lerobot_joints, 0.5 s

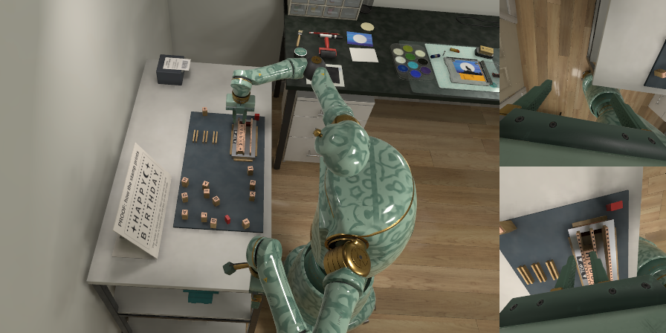R joints 118 74 -102 105 -121 109 -100, 484 -410 900, 0 1 -100, -100 -10 0, 27. L joints 132 77 -88 136 164 -133 111, 348 307 1011, 0 -1 -100, 0 -100 1, 110. Torso joints 208. Base. Camera 398 752 2165, 1 -59 -80, -99 -11 7
{"right_j1.pos": 117.8, "right_j2.pos": 73.9, "right_j3.pos": -101.7, "right_j4.pos": 105.0, "right_j5.pos": -121.0, "right_j6.pos": 109.2, "right_j7.pos": -99.9, "right_grip.pos": 24, "left_j1.pos": 131.6, "left_j2.pos": 76.8, "left_j3.pos": -87.6, "left_j4.pos": 135.6, "left_j5.pos": 164.3, "left_j6.pos": -132.6, "left_j7.pos": 111.3, "left_grip.pos": 100, "t1.pos": 207.7, "forward.pos": 0.0, "left.pos": 0.0, "turn_left.pos": 0.0}

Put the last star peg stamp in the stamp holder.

{"right_j1.pos": 114.8, "right_j2.pos": 55.9, "right_j3.pos": -102.6, "right_j4.pos": 66.9, "right_j5.pos": -116.5, "right_j6.pos": 107.0, "right_j7.pos": -127.1, "right_grip.pos": 24, "left_j1.pos": 131.6, "left_j2.pos": 76.9, "left_j3.pos": -87.6, "left_j4.pos": 135.6, "left_j5.pos": 164.3, "left_j6.pos": -132.6, "left_j7.pos": 111.2, "left_grip.pos": 100, "t1.pos": 207.7, "forward.pos": 0.0, "left.pos": 0.2, "turn_left.pos": 0.0}
